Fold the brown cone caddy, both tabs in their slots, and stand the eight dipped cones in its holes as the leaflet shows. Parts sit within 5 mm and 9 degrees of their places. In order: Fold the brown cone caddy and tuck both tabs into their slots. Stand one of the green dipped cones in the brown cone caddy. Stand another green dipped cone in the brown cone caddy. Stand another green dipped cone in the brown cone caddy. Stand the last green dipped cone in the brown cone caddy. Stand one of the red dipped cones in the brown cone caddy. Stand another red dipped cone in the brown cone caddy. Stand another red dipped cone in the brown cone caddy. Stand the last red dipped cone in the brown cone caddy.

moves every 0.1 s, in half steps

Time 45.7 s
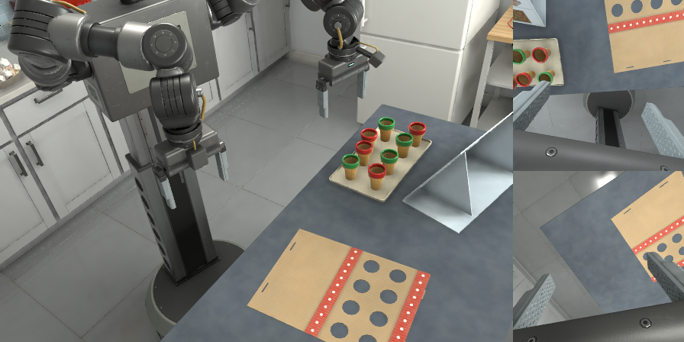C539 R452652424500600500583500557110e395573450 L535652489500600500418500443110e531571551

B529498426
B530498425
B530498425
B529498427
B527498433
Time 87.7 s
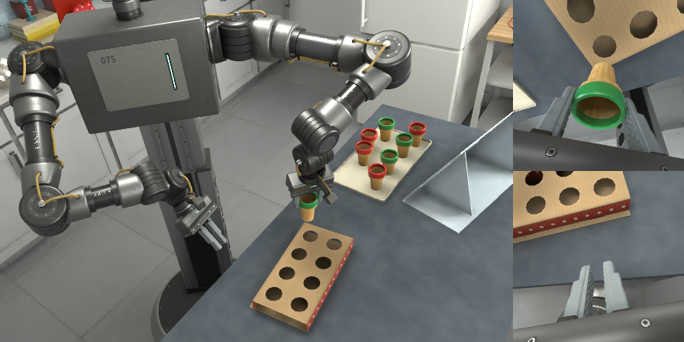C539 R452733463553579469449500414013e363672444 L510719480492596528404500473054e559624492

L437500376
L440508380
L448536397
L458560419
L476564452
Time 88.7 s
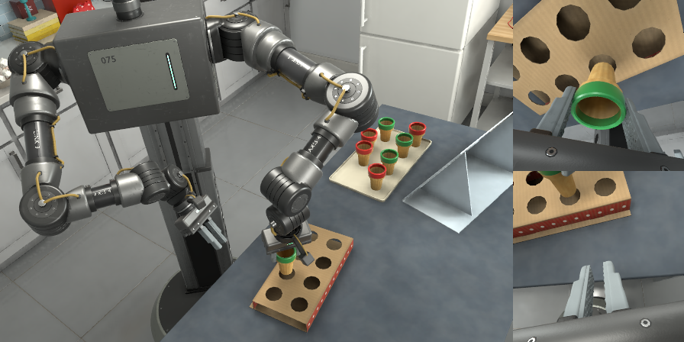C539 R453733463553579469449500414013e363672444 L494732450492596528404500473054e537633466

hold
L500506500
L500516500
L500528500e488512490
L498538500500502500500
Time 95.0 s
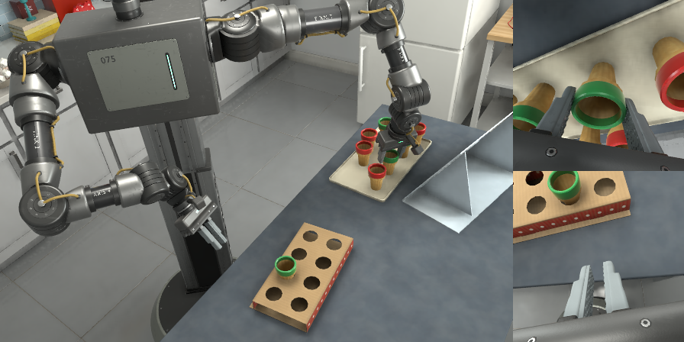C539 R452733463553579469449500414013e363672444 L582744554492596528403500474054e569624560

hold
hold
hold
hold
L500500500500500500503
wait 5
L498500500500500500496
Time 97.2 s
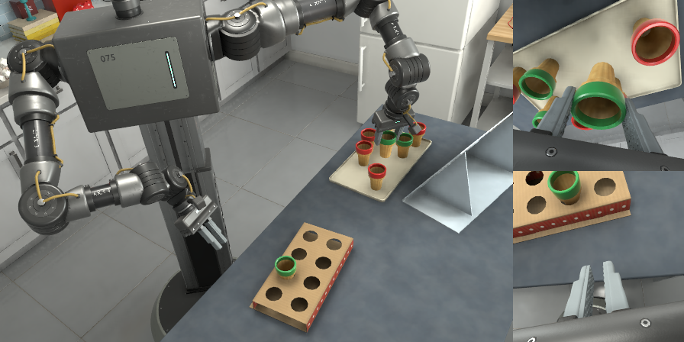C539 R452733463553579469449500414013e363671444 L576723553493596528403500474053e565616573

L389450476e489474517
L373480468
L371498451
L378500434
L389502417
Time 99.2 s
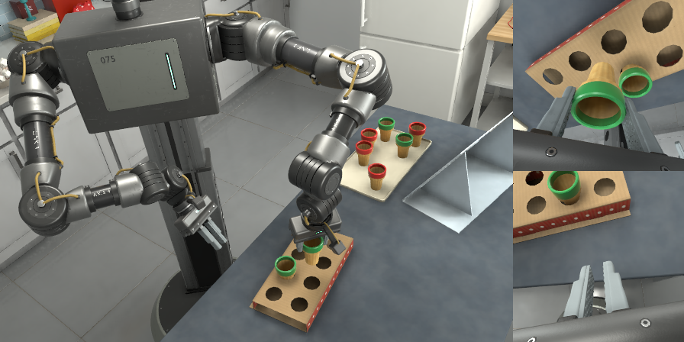C539 R452733463553579469449500414013e363672444 L511723446492595529403500474053e544624473

L492566451
L498552480
L502528500
hold
hold
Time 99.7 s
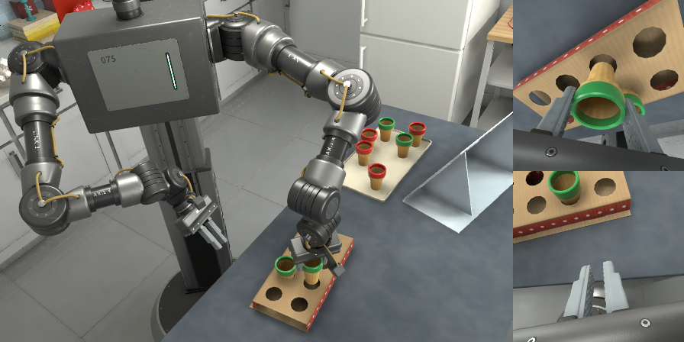C539 R453733463553579469449500414013e363672444 L510732442492596528403500474053e538631467

hold
hold
L500508500
L500516500
L498528500
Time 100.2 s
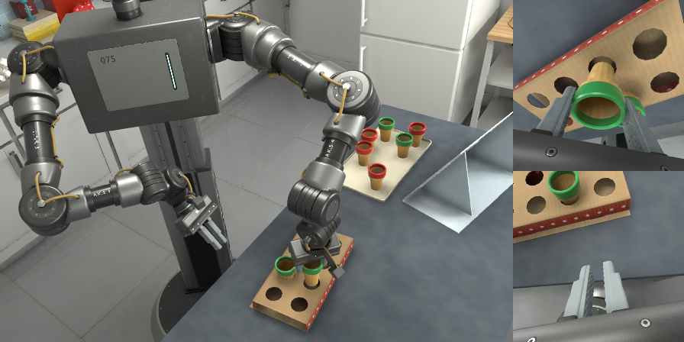C539 R452733463553579469449500414013e363672444 L510734441492596528403500474053e538632467

L498538498
L500544498
L500544498e484522491
L500534500
L500522502
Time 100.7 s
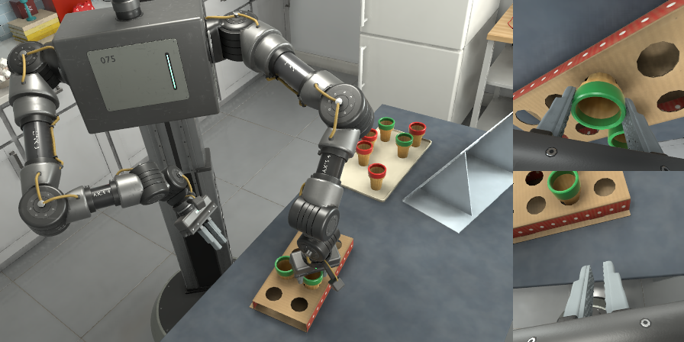C539 R452733463553579469449500414013e363672444 L510744441492596528403500474053e534638465

hold
L498502500
hold
hold
L500500498500498500515
hold
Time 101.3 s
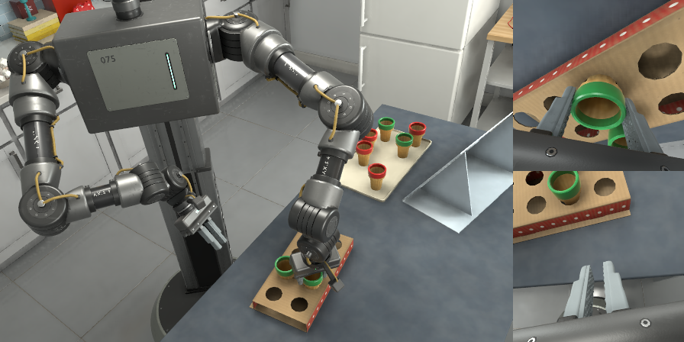C539 R452733463553579469449500414013e363672444 L510745441492596528404500474053e534639465

L500500500500500500500
hold
L500490502
L500472500
L503446505
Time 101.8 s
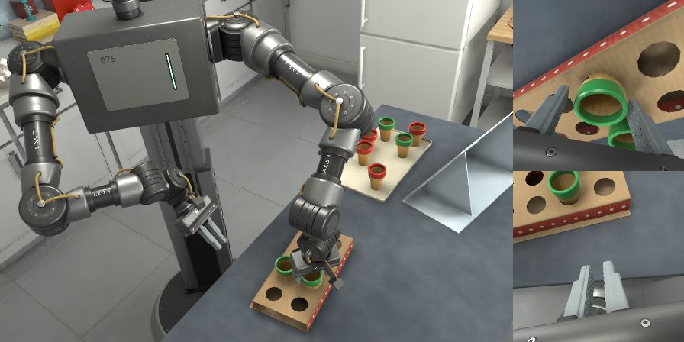C539 R452733463553579469449500414013e363672444 L510743441492596528403500474068e535637466

L510416516
L530418545
L552450581500502500500
L570482610e582476591
L578496618
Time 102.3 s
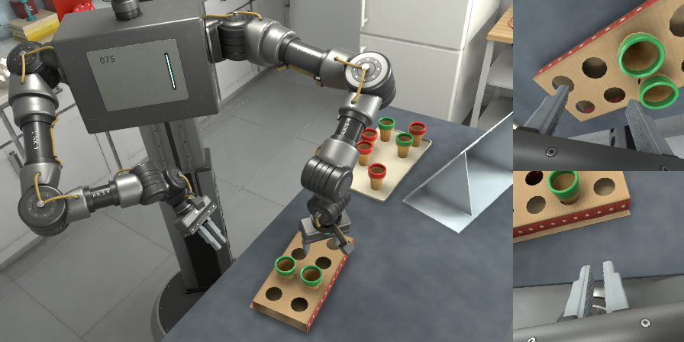C539 R452733463553579469449500414013e363672444 L519728456493596528403500475068e550627480

L576500617502502502500
L574500617
L573500615500502500500
L573500615500502500500
L576500617
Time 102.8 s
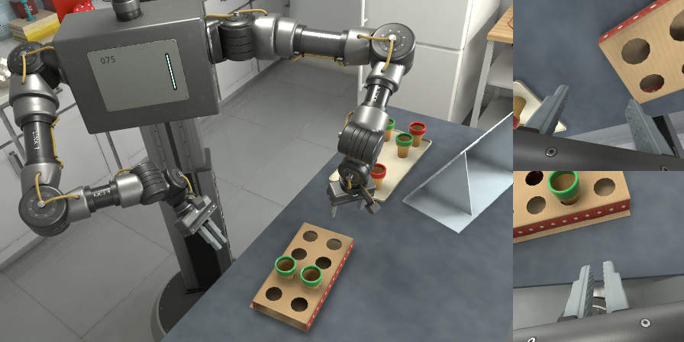C539 R452733463553579469449500414013e363672444 L539728485493596528403500476068e567626509

L576500617502502500500
L576500617
L574500617500504500500
L574500617
L574500617
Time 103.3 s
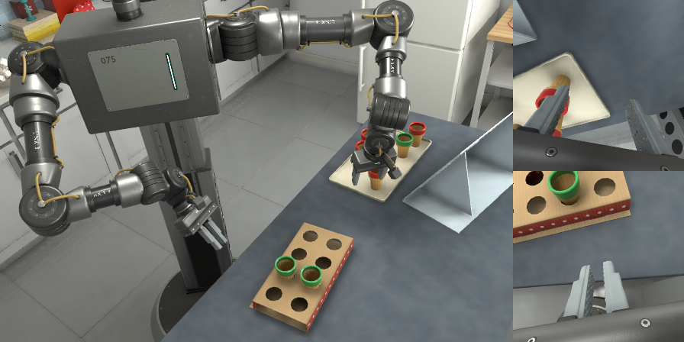C539 R452733463553579469449500414013e363672444 L559728515493596528402499478068e571626543

L576500617502502498500
L576500617e483480595
L575498615e483474583
L576498617500502498500
L573500615500504498500
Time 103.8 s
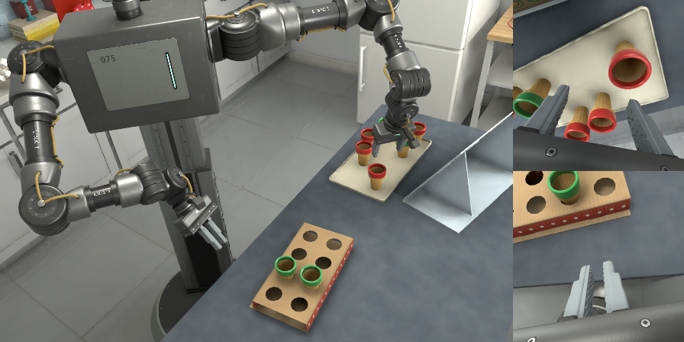C539 R452733463553579469449500414013e363672444 L578728545494596528402500480068e567622568

L575500615
L573502613500502500500
L569506606500502500500
L554516583
L530528545e504518497
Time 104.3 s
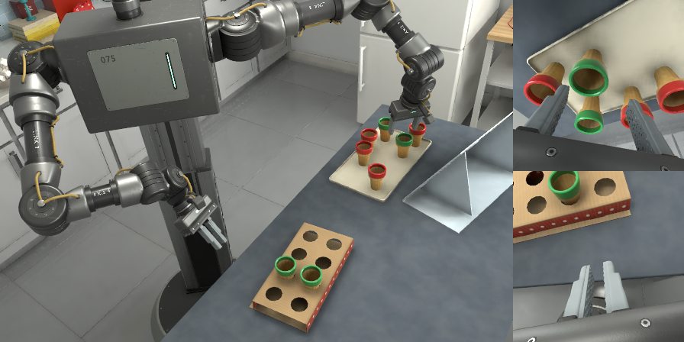C539 R452733463553579469449500414013e363672444 L596730572494596528402499482068e564619575

L511528514e504518489
L502516502
L500504500
hold
hold
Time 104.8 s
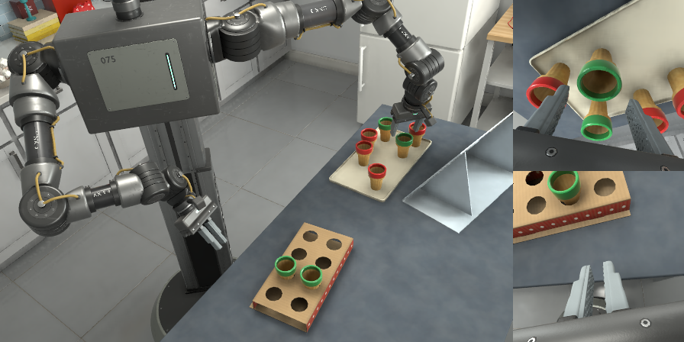C539 R452733463553579469449500414013e363672444 L598734574494596529402500482068e565621574

L502508500
L506520499
L506536499
L504546499
L502542500e510514461
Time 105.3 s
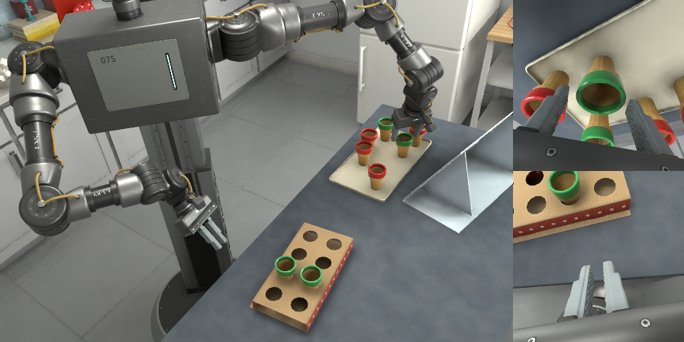C539 R452733463553579469449500414013e363672444 L599740574494596529402499482068e567625569

L500528500e511510467
L498512500e506500480
Le503500493
L498500502
hold
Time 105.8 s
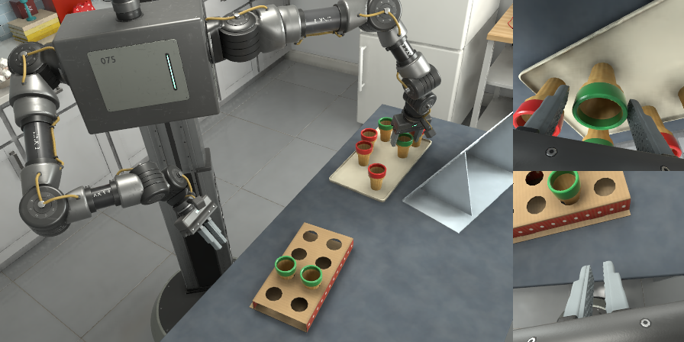C539 R452733463553579469449500414013e363672444 L599744574494596529402500482068e568626564

hold
L500500500500502500485
hold
hold
hold
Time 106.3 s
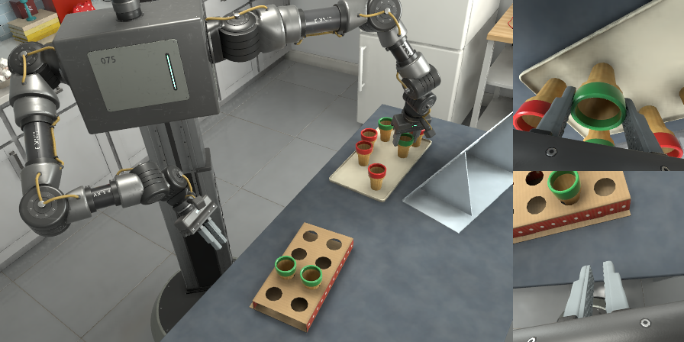C539 R452733463553579469449500414013e363672444 L599744574495596529402500483054e568626564

hold
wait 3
L500482500
Re498500500 L498458498e492474528
Re502492498 L494424499500498500500
L487400495
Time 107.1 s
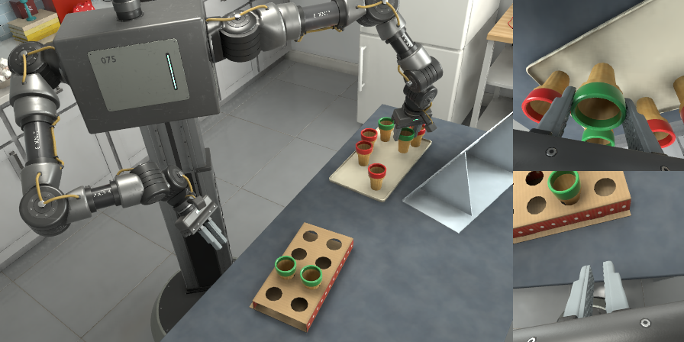C539 R453733463553579469449500414013e363672444 L598736574494596528402500482054e567621570

L460398476
L429416454
L402450435502498500500
L388478425
L382496423500498502500e503510495
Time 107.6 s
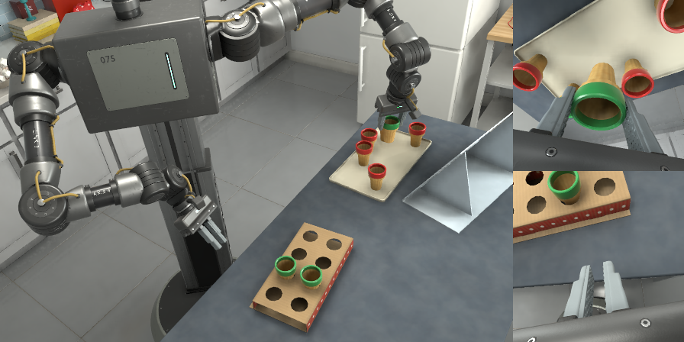C539 R452733463553579469449500414013e363671443 L580719562495596529402501481054e562611580

L380500427500496502500e512506479
L378500425e522504457
L376500426500496502500e528514437
L381502419e533530422
L387500411500496502500e533546403
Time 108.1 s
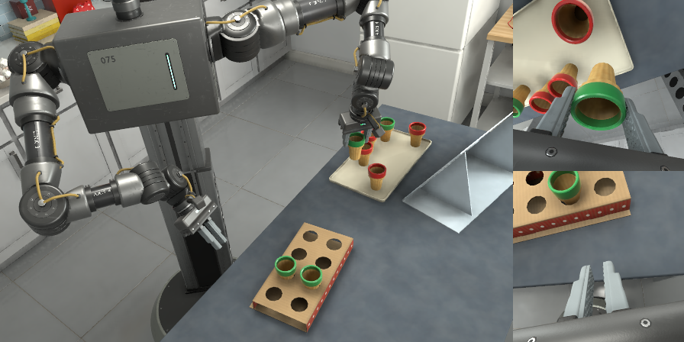C539 R452733463553579469449500414013e363671443 L550719543495596529402501479054e567615568

L396500403
L406502395500496502500
L413502387
L422500383500498502500e500546347
L427498378500498502500e487528343
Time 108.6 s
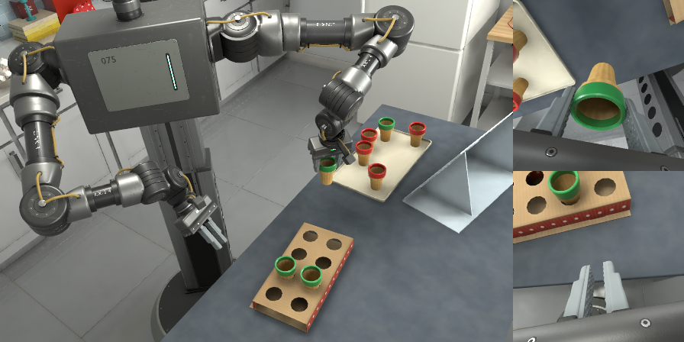C539 R453733463553579469449500414013e363671443 L526719516493596529403500476054e571629534

L435498375e474502338
L439500376500498500500e463478342
L445500373e453464355
L447500372498498500500e443478367
L447506376e438482380
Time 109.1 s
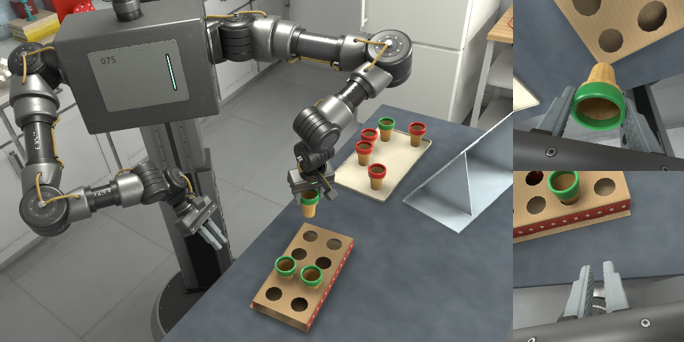C539 R452733463553579469449500414013e363672444 L511719484493596529403500474054e561626495

L453534393e435498397
L466560415e442526420
L480564451e465544458
L492552481498498500500e485542487
L500528498e498526502
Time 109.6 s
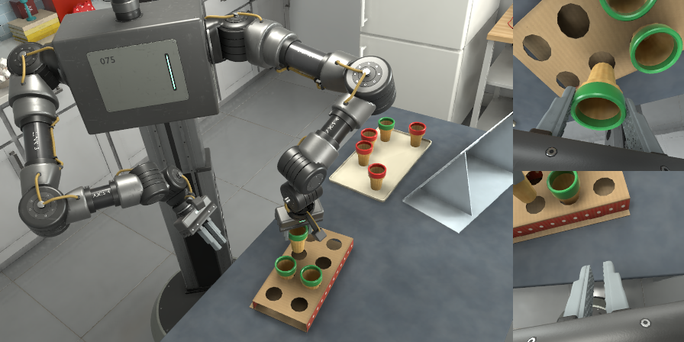C539 R452733463553579469449500414013e363672444 L503731466492596529404500474054e548631478

L503510504e500510502
hold
hold
hold
hold
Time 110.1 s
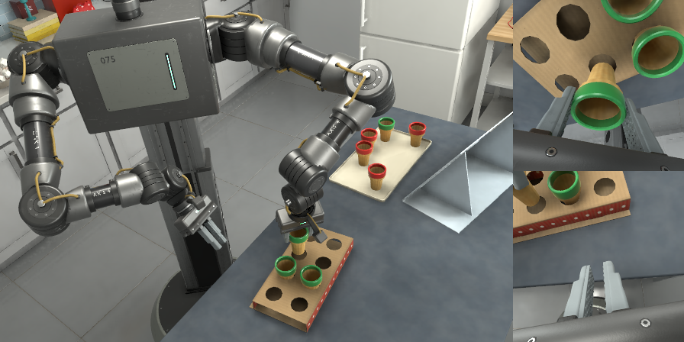C539 R452733463553579469449500414013e363672444 L503732466492596528404500473054e549632478

hold
hold
hold
hold
L498506498
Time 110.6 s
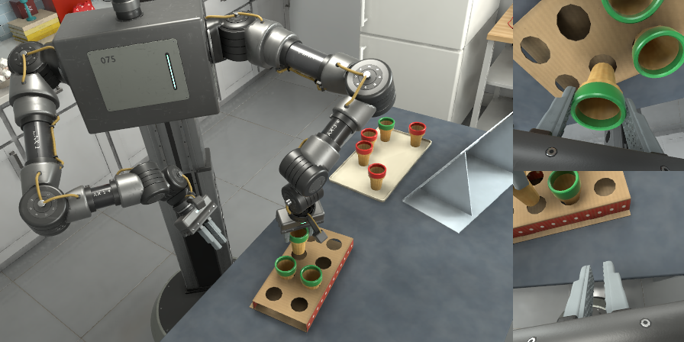C539 R452733463553579469449500414013e363672444 L503732466492596528404500473054e549632478

L498516498
L498528500
L500538500
L500544500
L498544500
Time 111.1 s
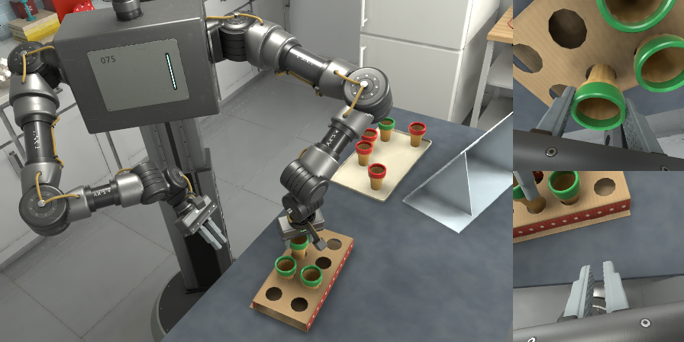C539 R452733463553579469449500414013e363672444 L503740466492596528404500473054e547637477

L500534500
L500522500
hold
hold
hold
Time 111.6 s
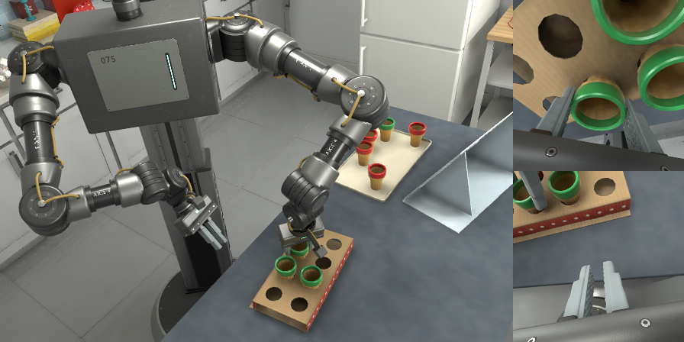C539 R452733463553579469449500414013e363672444 L503745466492596528404500473054e546641477

hold
L500500500500500500514
hold
hold
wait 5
L500496500
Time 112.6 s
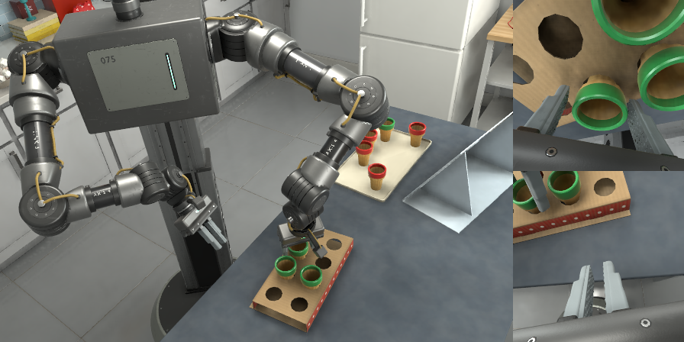C539 R452733463553579469449500414013e363672444 L503745466492596528404500473068e546641477

L500482500
L500462502
L506432511e521452512
L516412527
L537432562
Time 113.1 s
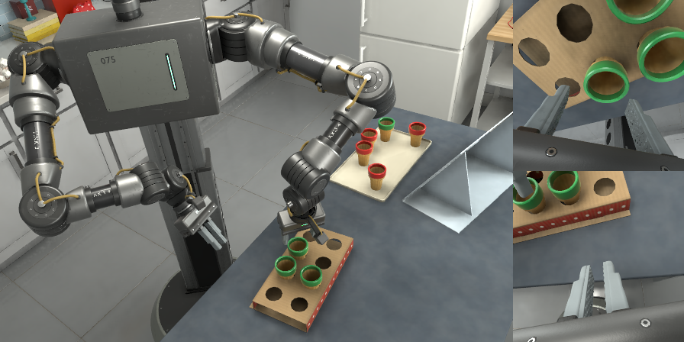C539 R452733463553579469449500414013e363672444 L504732468492596527404500473068e550632480

L559466598
L571492616
L574498619
L574500619
L572500618
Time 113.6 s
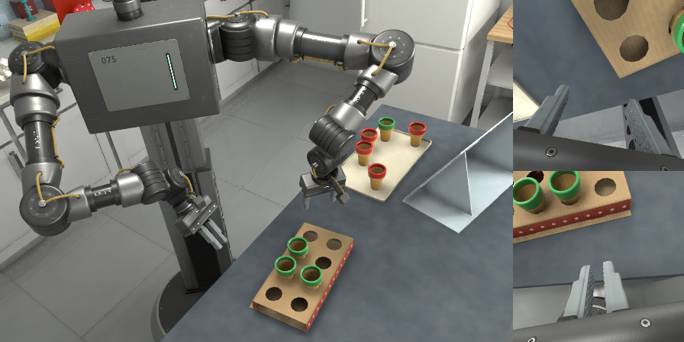C539 R453733463553579469449500414013e363672444 L520728492492596527404499473068e566629509

L572500618
L571500616
L572500618
L572500618
L572500618
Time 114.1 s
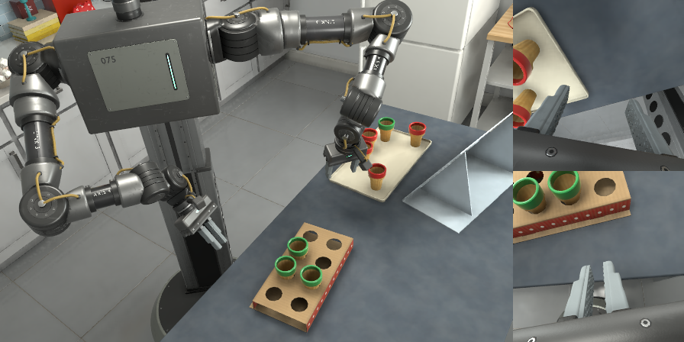C539 R453733463553579469449500414013e363672444 L541728525492596528404499473068e571626548

L571500616
L572500618
L574498617
L573498615e459476598
L573500615e457478589
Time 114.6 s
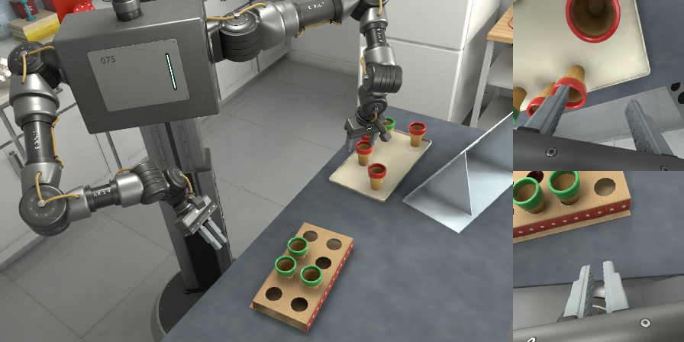C539 R452733463553579469449500414013e363672444 L560728555491596528404499473068e563619579

L571500616e461482569
L572500618e466484554
L572500618e471486545
L573500615e478494533
L568504610
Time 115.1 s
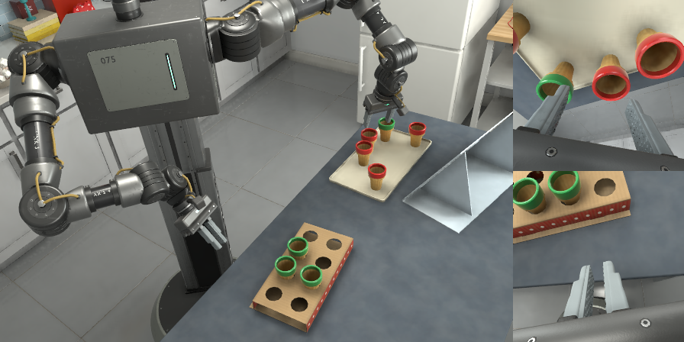C539 R452733463553579469449500414013e363671444 L579728585491596528404499473068e555616593

L561512596e494514509
L540522563e499524504
L520530526e504530499
L505522503
L500510498
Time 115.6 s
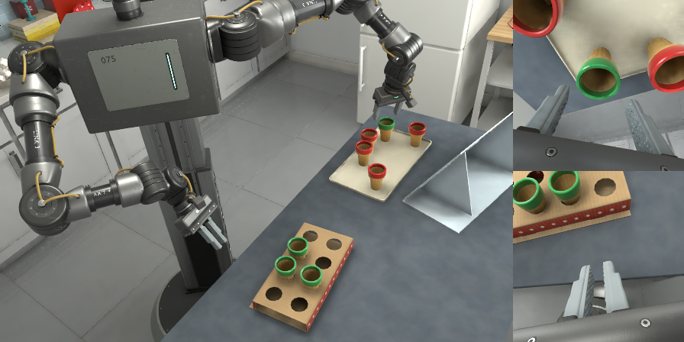C539 R453733463553579469449500414013e363672444 L588733599491596528404499473068e555621593

hold
hold
hold
L506508501
L510520500
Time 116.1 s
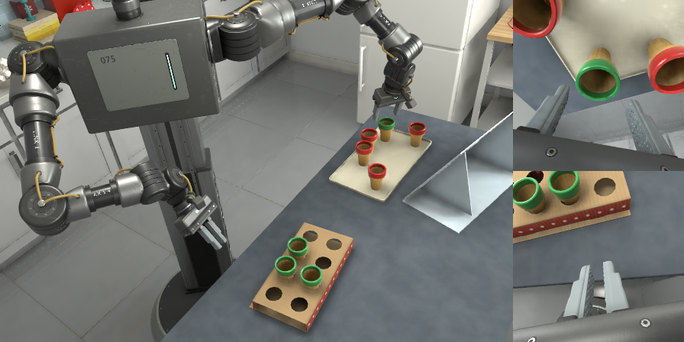C539 R452733463553579469449500414013e363672444 L588734599492596528404500473068e555622593

L508536498
L502546500
L500540500
L500528500
L500514500
